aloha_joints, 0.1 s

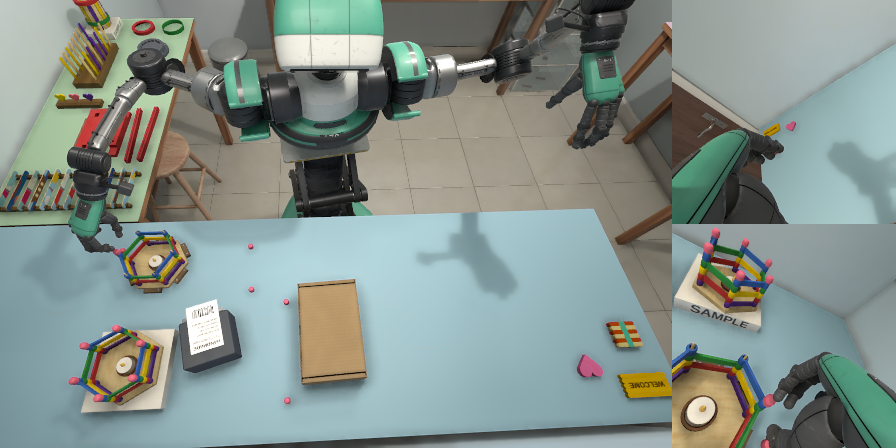R joints 104 133 -90 119 75 -59 25, 291 -607 121, 1 1 -100, 81 -58 0, 24, tips 15 28 124, 23 66 125, 6 66 125, -10 40 66, -22 39 60. L joints 111 93 -45 105 96 -106 13, 359 458 400, 1 0 -100, -100 0 -1, 96, tips 15 12 123, 21 -106 124, 4 -106 125, -13 -107 122, -28 -104 102. Torso joints 193. Base. Camera 780 -130 912, -47 11 -88, 20 98 1
[1.934, 1.632, -0.787, 1.827, 1.680, -1.856, 0.224, 1.00, 0.015, 0.012, 0.123, 0.021, -0.106, 0.124, 0.004, -0.106, 0.125, -0.013, -0.107, 0.122, -0.028, -0.104, 0.102, 1.814, 2.326, -1.563, 2.084, 1.313, -1.029, 0.444, 0.24, 0.015, 0.028, 0.124, 0.023, 0.066, 0.125, 0.006, 0.066, 0.125, -0.010, 0.040, 0.066, -0.022, 0.039, 0.060, 0.193, 0.000, 0.000, 0.000]

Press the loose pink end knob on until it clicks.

[1.934, 1.632, -0.787, 1.827, 1.681, -1.856, 0.224, 1.00, 0.015, 0.012, 0.123, 0.021, -0.106, 0.124, 0.004, -0.106, 0.125, -0.013, -0.107, 0.122, -0.028, -0.104, 0.102, 1.813, 2.328, -1.563, 2.086, 1.316, -1.030, 0.443, 0.24, 0.015, 0.028, 0.124, 0.023, 0.066, 0.125, 0.006, 0.066, 0.125, -0.010, 0.040, 0.066, -0.022, 0.039, 0.060, 0.193, 0.000, 0.000, 0.000]
